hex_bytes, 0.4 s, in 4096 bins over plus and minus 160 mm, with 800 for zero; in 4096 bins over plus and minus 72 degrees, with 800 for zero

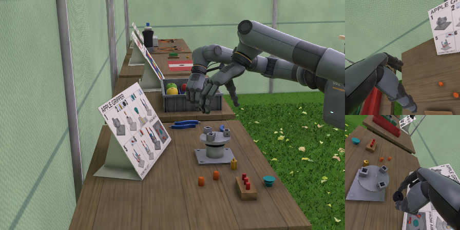R 93 471 1650, 0 100 0, -39 0 -92, 14, tips 16 24 123, 25 64 125, 6 45 65, -13 42 58. L 139 353 1245, 0 100 0, 92 0 39, 96, tips 17 13 122, 29 -106 123, 6 -107 125, -18 -107 121. Base. Camera 1510, -1 29 96, 100 2 0

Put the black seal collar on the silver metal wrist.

B7AAB78A88007FF6A2FFE800800800800800800800800800800800800800800800800800800000800800800800800800800800800800800800800800800
